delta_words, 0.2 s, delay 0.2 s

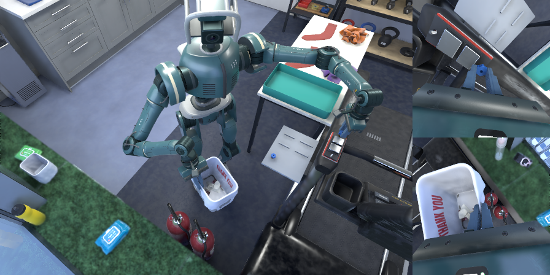R -43 965 395, 25 88 -40, -85 0 -53, 5. L 565 851 583, 0 100 0, 13 0 99, 22. Base. Camera 1990, -1 83 55, 100 2 0

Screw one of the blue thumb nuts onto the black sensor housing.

R right 0 tipaway 0 close 1 L left 1 down 2 near 1 cw 50 close 22 B500500500
